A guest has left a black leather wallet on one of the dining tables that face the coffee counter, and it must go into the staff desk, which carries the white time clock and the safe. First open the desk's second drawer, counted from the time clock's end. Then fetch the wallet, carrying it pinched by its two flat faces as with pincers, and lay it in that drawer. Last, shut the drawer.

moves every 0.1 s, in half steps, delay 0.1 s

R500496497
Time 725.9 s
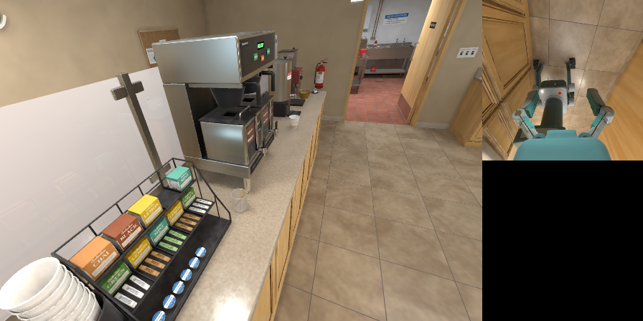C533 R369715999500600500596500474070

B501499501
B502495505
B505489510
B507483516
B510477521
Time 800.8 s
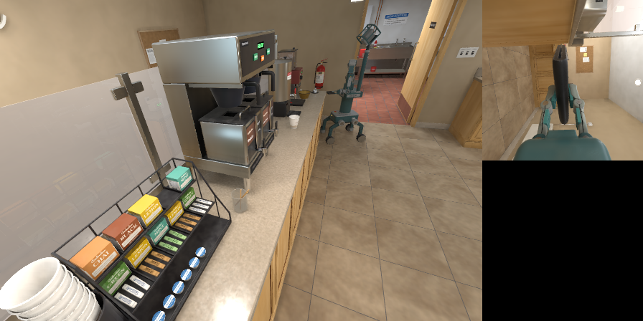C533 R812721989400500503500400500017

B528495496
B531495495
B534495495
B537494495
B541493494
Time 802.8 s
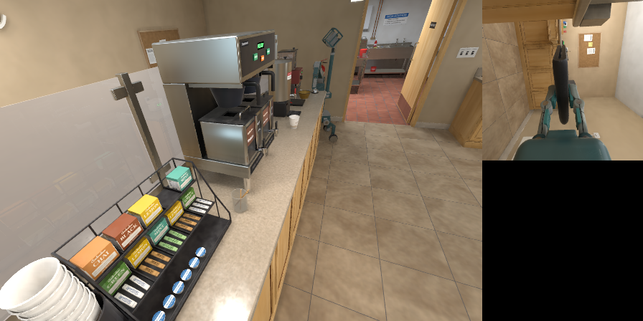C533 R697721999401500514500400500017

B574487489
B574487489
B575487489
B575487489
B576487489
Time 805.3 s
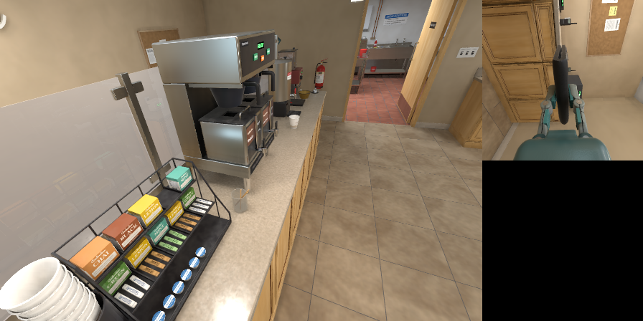C533 R509721999406500533500400500017

B548492493
B546492493
B543493494
B540493494
B536494494
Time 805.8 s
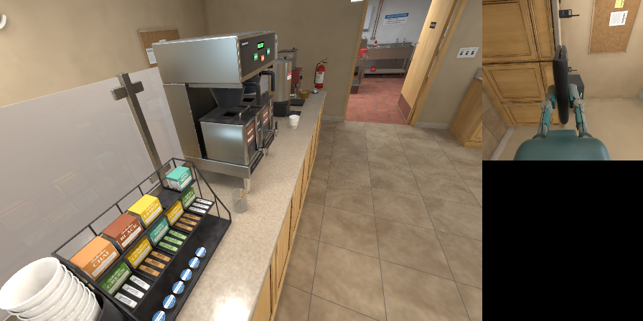C533 R486721999407500536500400500017

B533494495
B531495496
B527496496
B524496496
B520497497
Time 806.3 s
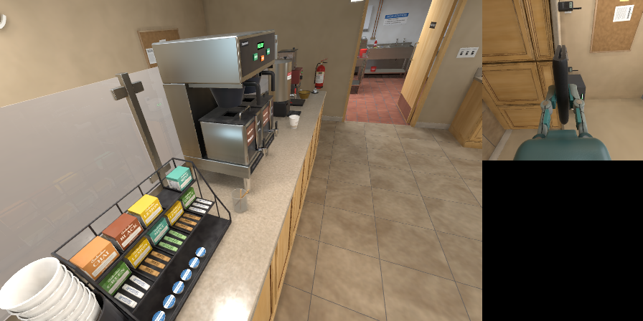C533 R471721999407500538500400500017

B517497498
B514498498
B510498498
B507499499
hold
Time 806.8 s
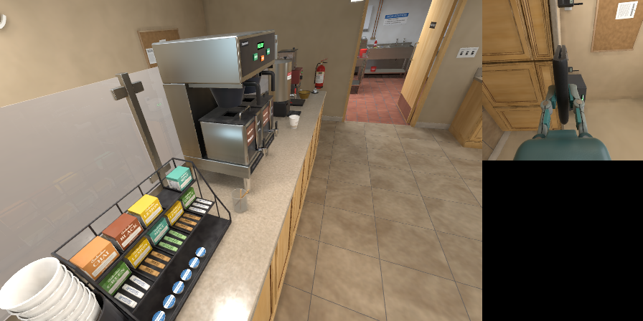C533 R463721999408500538500400500017

B502502500
B505508499
B511515499
B516523499
B520530499
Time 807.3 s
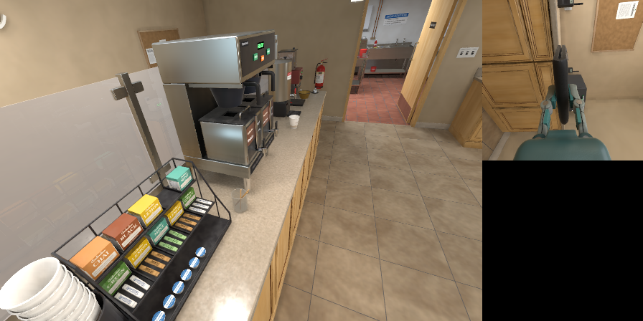C533 R459720999408500538500400500017

B524537498
B528542498
B532546498
B535549497
B538553497
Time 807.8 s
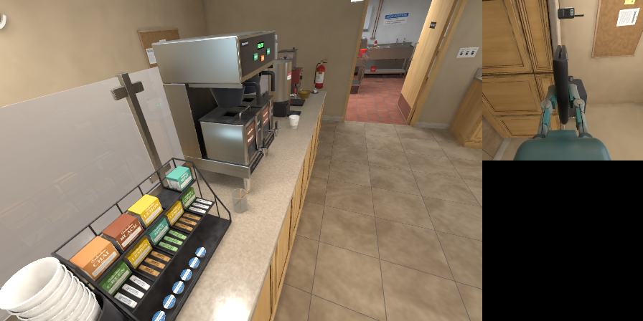C533 R437721999408500539500400500017

B539556497
B539557497
B540558497
B540558497
B539557497
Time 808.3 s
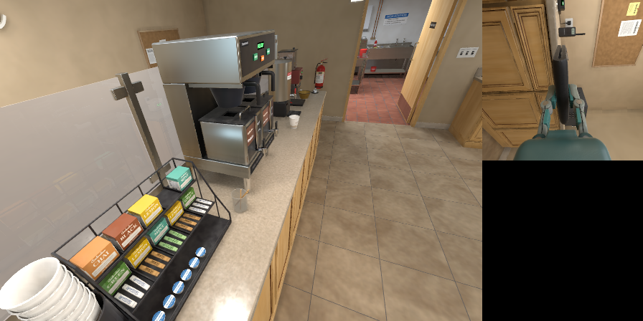C533 R404721999408500540500400500017

B537554497
B535551498
B532547498
B529542498
B525536498
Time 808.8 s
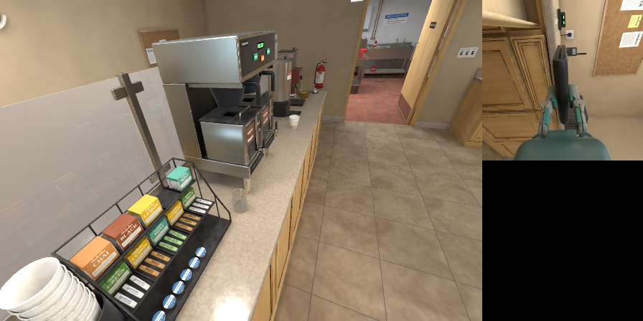C533 R376721999409500541500400500017

B521530498
B517524499
B512517499
B506510499
hold
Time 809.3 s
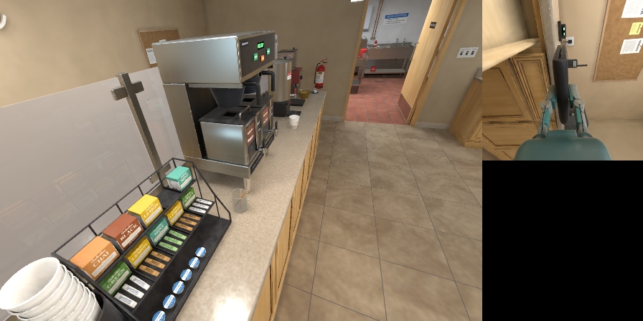C533 R361721999409500542500400500017

hold
hold
hold
hold
R494496495498500497500
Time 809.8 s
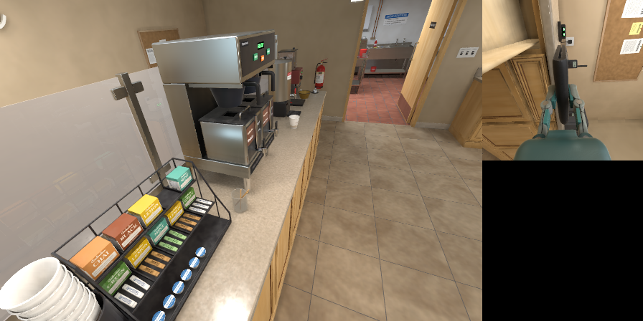C533 R361721999409500542500400500017

R485494487495500491500
R470492478491500482500
R458492469488500474500
R449490464487500470500
R448490462485500468500
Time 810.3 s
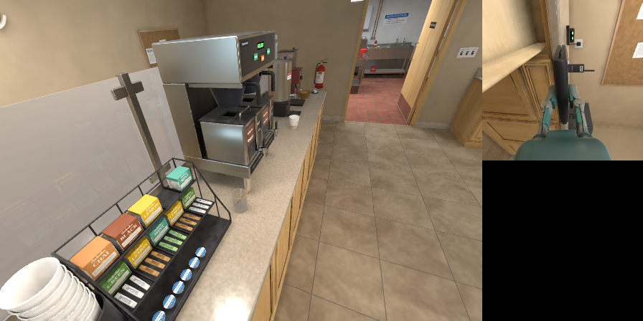C533 R353720999411517541485401507017

R447492461484500467500
R447496458484500467500
R443506456484498467500
R439518454483498468500
R438528452484500469500
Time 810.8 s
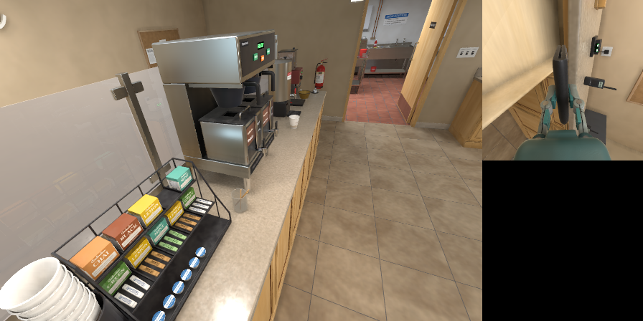C533 R338721999421549537455413520017

R436536451484500469500
R438540457485498471500
R440542465488498474500
R449548484491500482500
R457552503495500491500
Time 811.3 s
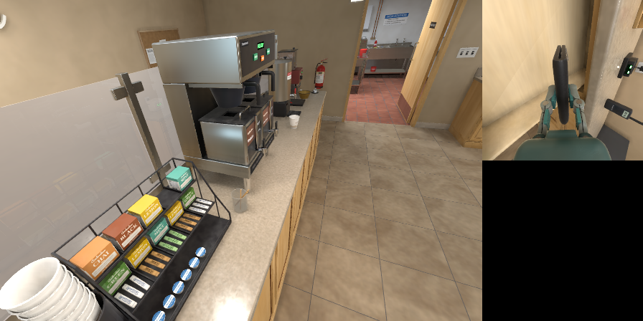C533 R321732999437572529434431530017

R461554515
R462556519500500500500
R466554521
R469548519
R477534516
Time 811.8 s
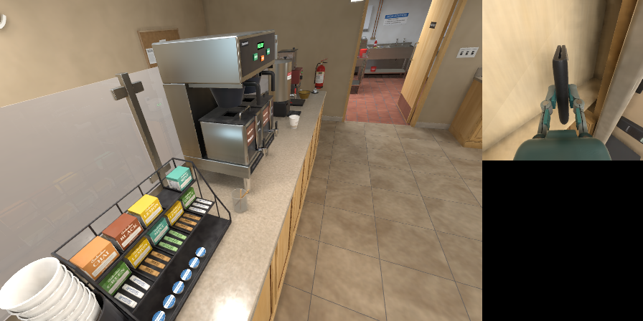C533 R309747999439574528432433531017

R487520510
R496506505
hold
hold
hold
R503496500
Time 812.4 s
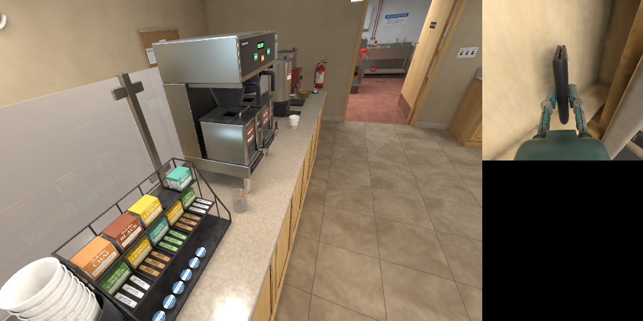C533 R306752999439574528433433531017

R503498500
R503502500
R503504500
R503504500
R503502500
R503502500
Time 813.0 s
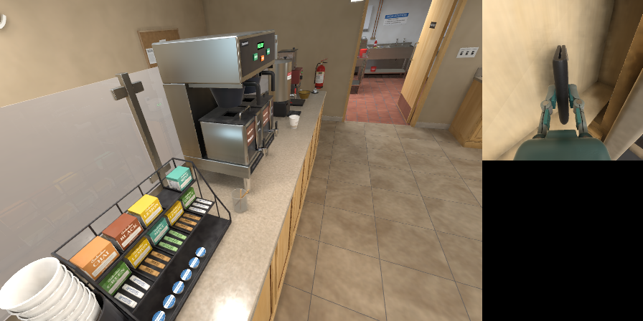C533 R307754999439574528432433531017

R504502502
R504504502
R503504500
R501504502
R503496500
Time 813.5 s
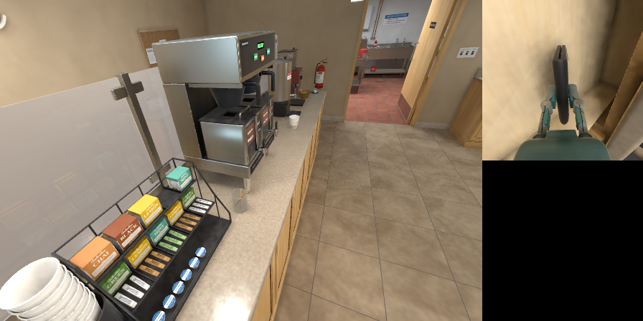C533 R307755999439574528433433531017

R504494502
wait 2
R501496502
hold
R501496502500500500540
R504496502500500500540
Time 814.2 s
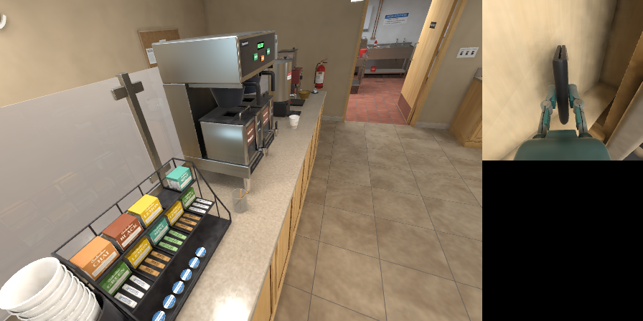C533 R307755999439574528432433531018

R504496502500500500540
R503496500500500500540
R501496502500500500526
R503496500
hold
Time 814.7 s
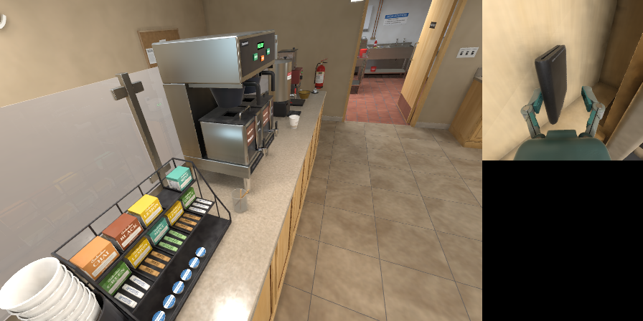C533 R307755999439574528432433531057

hold
hold
hold
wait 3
R503502500
R504508499
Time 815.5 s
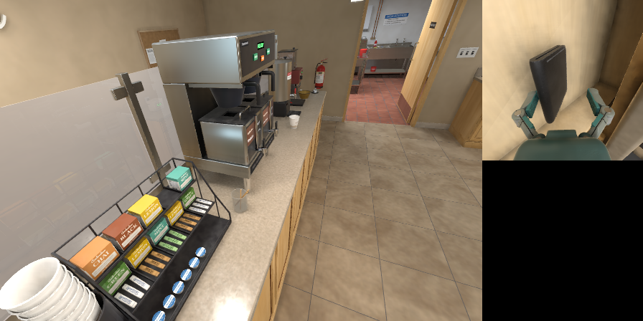C533 R307755999439574528432433531070

R507516499
R509522498
R512522496
R518514494
R524506492
